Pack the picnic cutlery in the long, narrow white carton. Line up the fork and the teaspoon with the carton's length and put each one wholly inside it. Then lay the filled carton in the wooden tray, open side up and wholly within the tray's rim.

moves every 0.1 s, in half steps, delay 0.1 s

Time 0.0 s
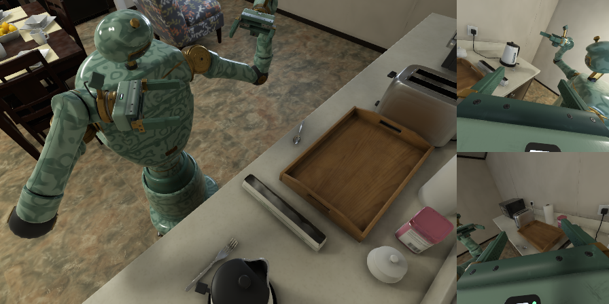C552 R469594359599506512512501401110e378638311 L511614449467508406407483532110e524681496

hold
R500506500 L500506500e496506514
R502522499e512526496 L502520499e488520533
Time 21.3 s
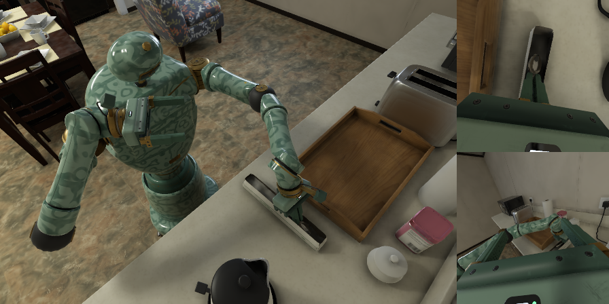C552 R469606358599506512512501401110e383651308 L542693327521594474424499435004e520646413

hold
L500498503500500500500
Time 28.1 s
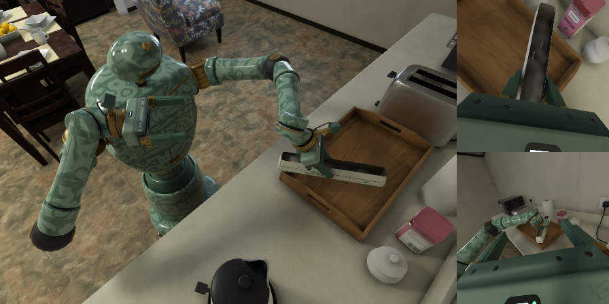C552 R469606358599506512512501401110e383651308 L571674361562577486479500402047e535635442

L572496545499464498500
L570496546500462500500
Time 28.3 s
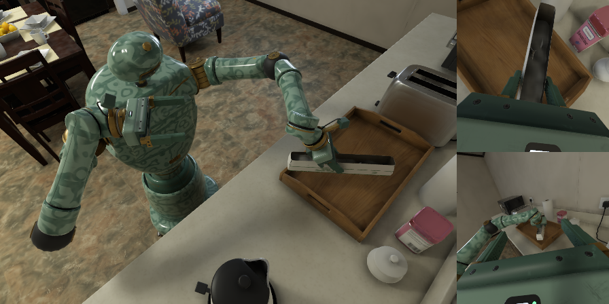C552 R469606358599506512512501401110e383651308 L579674366563577494492500400047e535633441

L573500547500464500500
L576504547502466499500
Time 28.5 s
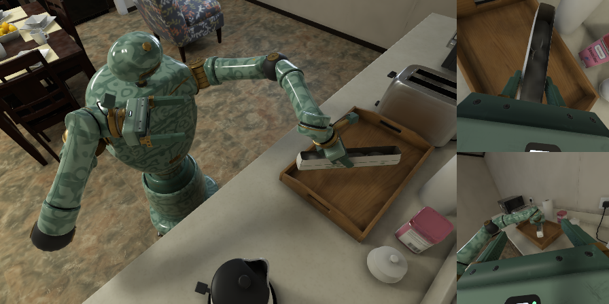C552 R469606358599506512512501401110e383651308 L589674372563577505509500400047e534634439

L572516545502472499500
L560530537499484498500
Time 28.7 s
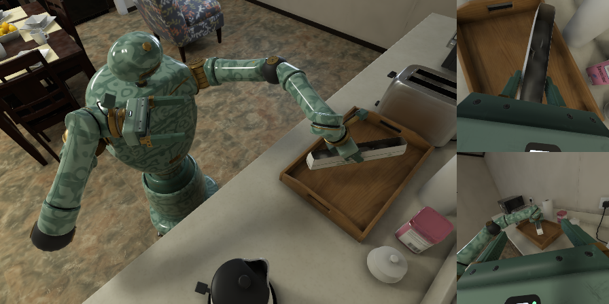C552 R469606359599506512512501401110e383651308 L595675376562577512518500402047e533634437

L541540526499494498500
L521540514
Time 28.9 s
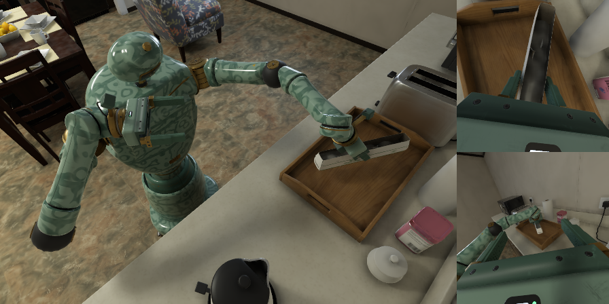C552 R469606359599506512512501401110e383651308 L602680380562577514523500403047e534639436

L505528503
L500512500
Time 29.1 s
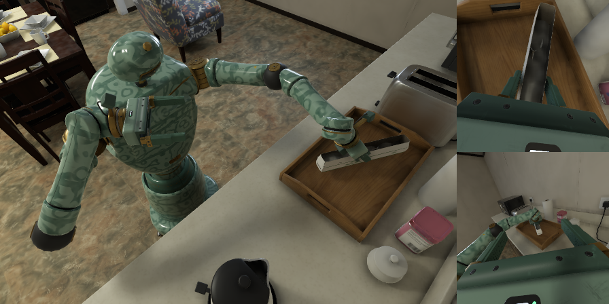C552 R469606358599506512512501401110e383651308 L603684380562577514523500403047e535641437

hold
hold
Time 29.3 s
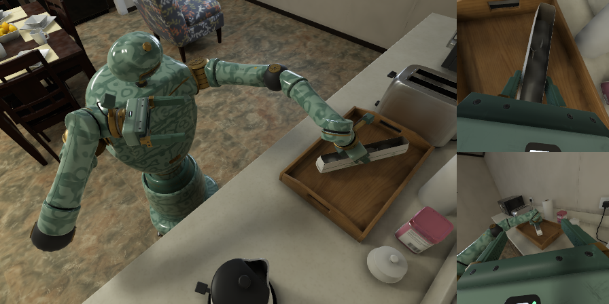C552 R469606358599506512512501401110e383651308 L603684380562577514523500403047e535641437

L497496500
hold
hold
